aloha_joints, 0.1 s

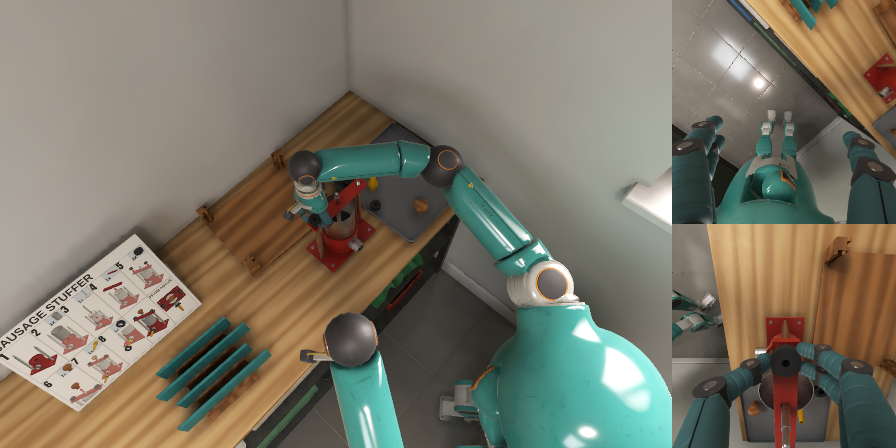R joints 115 78 -89 66 -73 96 -130, 563 -427 1053, 0 1 -100, 80 -60 0, 26, tips 0 -21 145, 12 21 147, -12 23 146. L joints 137 33 -67 67 -64 112 -17, 439 -30 1227, 0 0 -100, 0 -100 0, 126, tips 0 75 145, 12 -74 147, -12 -74 147. Torso joints 442. Base. Camera 414 115 2076, 8 -46 -88, -100 -7 -6
[2.395, 0.578, -1.171, 1.175, -1.118, 1.959, -0.300, 1.00, 0.000, 0.075, 0.145, 0.012, -0.074, 0.147, -0.012, -0.074, 0.147, 2.002, 1.353, -1.546, 1.144, -1.281, 1.667, -2.275, 0.21, 0.000, -0.021, 0.145, 0.012, 0.021, 0.147, -0.012, 0.023, 0.146, 0.442, 0.000, 0.000, 0.000]

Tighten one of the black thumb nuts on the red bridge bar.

[2.390, 0.578, -1.172, 1.179, -1.118, 1.956, -0.299, 1.00, 0.000, 0.075, 0.145, 0.012, -0.074, 0.147, -0.012, -0.074, 0.147, 2.033, 1.352, -1.610, 1.145, -1.253, 1.641, -1.770, 0.07, 0.000, -0.007, 0.140, 0.012, 0.009, 0.143, -0.012, 0.011, 0.143, 0.443, 0.000, 0.000, 0.000]
